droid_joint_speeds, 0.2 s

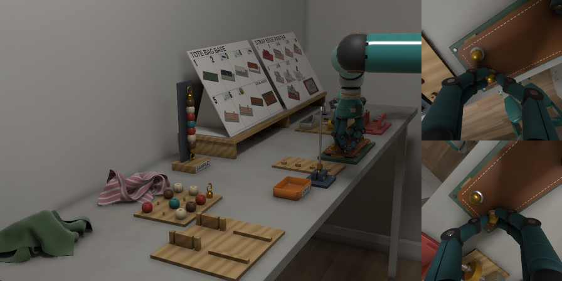R joints 71 61 -57 113 79 -91 23, 430 -191 44, -1 1 -100, 73 68 0, 12, tips 0 -15 145, 12 13 146, -12 16 146. L joints 104 29 -88 96 -89 75 -44, 411 -41 44, -1 0 -100, -68 -73 1, 12, tips 0 16 144, 12 -14 145, -12 -14 145. Torso joints 456. Base. Camera 273 1489 484, 34 -90 -27, -94 -35 -3

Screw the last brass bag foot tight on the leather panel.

[0.00, 0.00, 0.00, 0.00, 0.00, 0.00, 0.00, 0.86, 0.000, -0.004, 0.005, 0.000, 0.007, 0.004, 0.000, 0.013, 0.000, 0.00, 0.00, 0.00, 0.00, 0.00, 0.00, 0.00, 0.87, 0.000, 0.000, 0.000, 0.000, -0.008, 0.003, 0.000, 0.000, 0.000, 0.000, 0.000, 0.000, 0.00]
